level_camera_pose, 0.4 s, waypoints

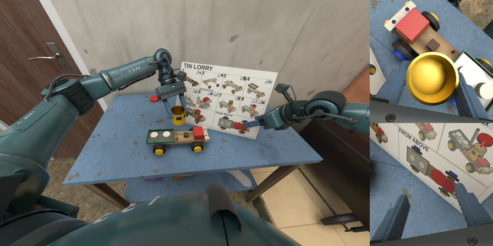R 276 343 364, -35 77 54, 84 1 54, 62. L -28 328 400, 28 86 -42, -83 0 -56, 56. Base. Head 13 44. Camera 468, 0 69 72, 100 0 0
R569586341465577554584501554062 L493582350528586458417500444056 B500500500 E500500

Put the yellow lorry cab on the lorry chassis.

L497582343528586458417500444046 E499500
